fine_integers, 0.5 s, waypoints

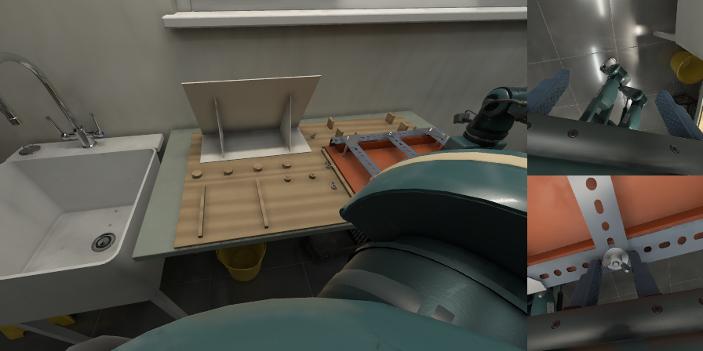R 93 -708 93, -1 -1 -100, -54 -84 1, 37. L 278 366 289, 1 0 -100, 62 -78 1, 110. Base. Head -39 43. Camera 94 -52 480, 57 -46 -68, -63 -78 0
9301,-70763,9301,30061,-8764,-189,3666,27841,36596,28919,29624,10332,102,11000,0,0,0,-6798,7503

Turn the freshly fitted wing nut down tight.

9288,-70780,9237,30740,6364,-223,0,27849,36546,28984,29626,10332,109,11000,-7,1,0,-6912,7503
